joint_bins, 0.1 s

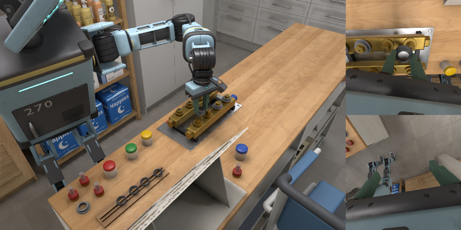R joints 40 133 6 116 -42 92 -157, 307 -394 345, 0 0 -100, 0 -100 0, 110. L joints 130 80 -101 112 -85 94 28, 413 436 126, 0 -1 -100, -7 -100 1, 31. Torso joints 438. Base. Camera 989 -93 763, -62 43 -65, 59 80 -3

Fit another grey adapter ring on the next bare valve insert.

128 128 128 128 128 128 128 255 127 131 129 124 126 128 120 0 128 128 128 128
